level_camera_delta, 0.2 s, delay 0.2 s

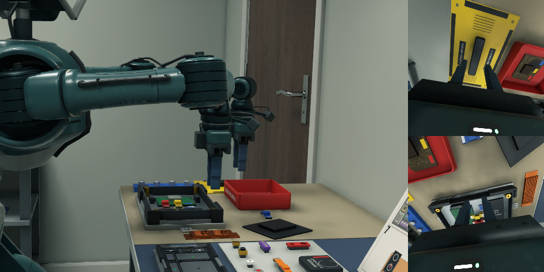R 31 295 1335, -1 100 0, 19 0 -98, 27. L 106 309 1626, -1 100 0, 20 0 -98, 41. Base. Camera 371, 0 14 99, 100 -3 0

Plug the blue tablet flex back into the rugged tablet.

R596503502499500499501 L500500500
